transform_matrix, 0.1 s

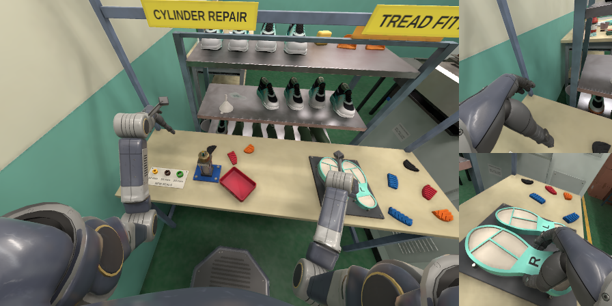R 475 -429 874, 40 0 -92, 0 -100 0, 50, tips 15 12 124, 24 78 125, 7 76 125, -10 42 56, -22 41 51. L 569 334 1080, 48 -19 -86, -68 -70 -22, 96, tips 15 12 123, 21 -106 124, 4 -106 125, -13 -107 122, -28 -104 102. Base. Camera 108 9 1506, 61 7 -79, 12 -99 0
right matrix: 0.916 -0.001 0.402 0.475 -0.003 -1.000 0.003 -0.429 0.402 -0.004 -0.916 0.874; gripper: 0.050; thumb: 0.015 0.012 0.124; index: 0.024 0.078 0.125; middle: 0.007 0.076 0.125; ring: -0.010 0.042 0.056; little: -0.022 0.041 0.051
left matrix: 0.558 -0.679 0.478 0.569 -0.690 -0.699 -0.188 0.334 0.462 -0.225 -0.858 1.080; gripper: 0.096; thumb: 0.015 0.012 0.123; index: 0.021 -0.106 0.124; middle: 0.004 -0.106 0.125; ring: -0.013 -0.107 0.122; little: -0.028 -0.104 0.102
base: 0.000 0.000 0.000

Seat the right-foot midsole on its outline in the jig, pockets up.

right matrix: 0.910 0.003 0.414 0.475 0.001 -1.000 0.006 -0.430 0.414 -0.006 -0.910 0.872; gripper: 0.035; thumb: 0.019 0.045 0.116; index: 0.022 0.061 0.122; middle: 0.005 0.060 0.121; ring: -0.010 0.043 0.056; little: -0.021 0.041 0.051
left matrix: 0.558 -0.679 0.477 0.570 -0.690 -0.699 -0.188 0.333 0.461 -0.224 -0.858 1.080
